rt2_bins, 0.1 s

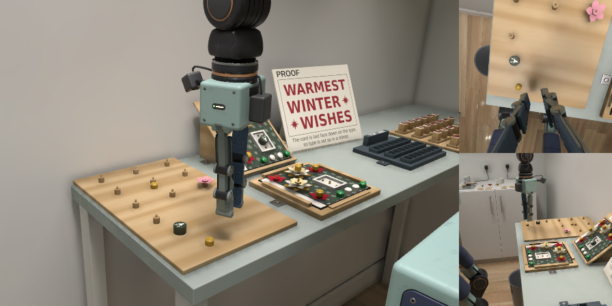R 424 -11 75, 0 -1 -100, 35 -93 1, 25. Base. Camera 1 422 363, 66 -67 -34, -70 -71 4

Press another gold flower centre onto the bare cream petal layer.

0 130 137 123 129 128 119 209 128 128 128
